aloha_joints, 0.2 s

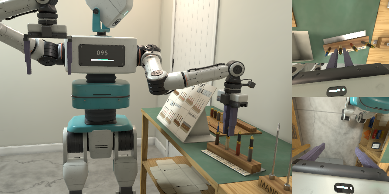R joints 126 49 -90 113 -57 105 -112, 350 -200 351, 0 0 -100, 0 100 0, 128. L joints 73 -9 74 93 -73 -104 -157, 417 497 115, 0 0 -100, 97 23 0, 21. Torso joints 389. Base. Camera 1437 -66 486, -96 20 -21, 20 98 3
[1.272, -0.155, 1.287, 1.630, -1.281, -1.815, -2.739, 0.17, 2.199, 0.850, -1.574, 1.965, -0.994, 1.829, -1.950, 1.00, 0.389, 0.000, 0.000, 0.000]

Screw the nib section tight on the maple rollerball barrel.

[1.303, -0.164, 1.319, 1.631, -1.312, -1.787, -2.322, 0.17, 2.199, 0.850, -1.575, 1.965, -0.995, 1.829, -1.950, 1.00, 0.389, 0.000, 0.000, 0.000]
